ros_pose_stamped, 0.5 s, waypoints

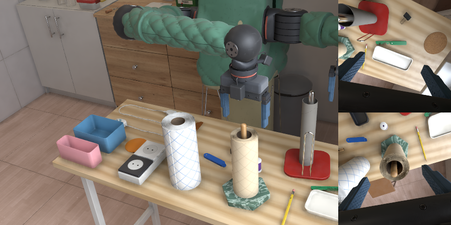R 826 242 274, 0 0 -100, 24 97 0, 102. L 709 504 291, 0 0 -100, 0 100 0, 110. Camera 1717 477 888, -75 -38 -53, -38 92 -12
right_pose: {position: {x: 0.8263, y: 0.2421, z: 0.2741}, orientation: {x: 0.123, y: 0.992, z: -0.002, w: 0.000}}
right_gripper: {position: 0.1016}
left_pose: {position: {x: 0.7093, y: 0.5039, z: 0.2910}, orientation: {x: 0.000, y: -1.000, z: 0.001, w: 0.001}}
left_gripper: {position: 0.1100}

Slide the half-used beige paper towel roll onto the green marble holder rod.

right_pose: {position: {x: 0.8268, y: 0.2418, z: 0.3377}, orientation: {x: 0.123, y: 0.992, z: -0.003, w: 0.000}}
left_pose: {position: {x: 0.7095, y: 0.5036, z: 0.2909}, orientation: {x: 0.000, y: -1.000, z: 0.000, w: 0.001}}
